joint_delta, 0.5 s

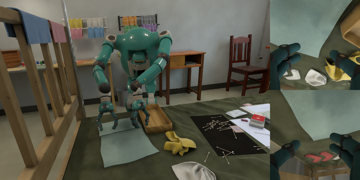R joints 85 28 -50 44 46 -45 -62, 752 -132 120, 52 13 -85, -15 99 6, 56, tips 0 -37 145, 12 36 146, -12 36 146. L joints 97 18 -81 40 53 -59 9, 690 61 105, 38 14 -92, -65 75 -16, 55, tips 0 37 145, 12 -35 146, -12 -35 146. Torso joints 316. Base. Camera 1486 151 597, -94 -14 -32, -12 99 -6

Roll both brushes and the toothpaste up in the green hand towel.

R514487492456537543383501t500500500i500500500m500500500 L509505464492519535438500t500500500i500500500m500500500 T499
